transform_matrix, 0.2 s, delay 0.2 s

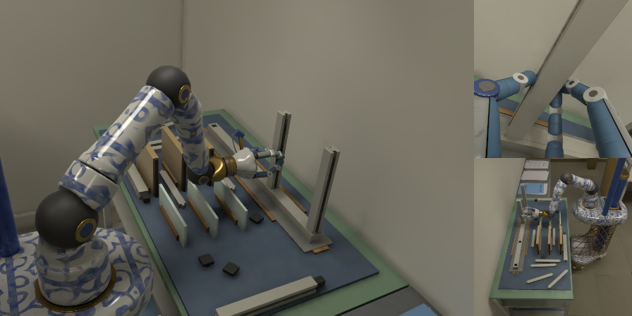R 681 203 165, 100 -5 1, -5 -100 1, 22, tips 0 -33 146, 8 9 147, -7 9 147. Base. Camera 6 -690 818, 44 74 -51, 88 -46 9
matrix: -0.007 -0.052 0.999 0.681 0.008 -0.999 -0.051 0.203 1.000 0.008 0.007 0.165; gripper: 0.022; thumb: 0.000 -0.033 0.146; index: 0.008 0.009 0.147; middle: -0.007 0.009 0.147
base: 0.000 0.000 0.000

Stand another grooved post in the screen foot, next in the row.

matrix: -0.006 -0.052 0.999 0.678 0.009 -0.999 -0.052 0.203 1.000 0.009 0.006 0.167; gripper: 0.079; thumb: 0.000 -0.054 0.146; index: 0.038 0.022 0.147; middle: -0.038 0.022 0.146
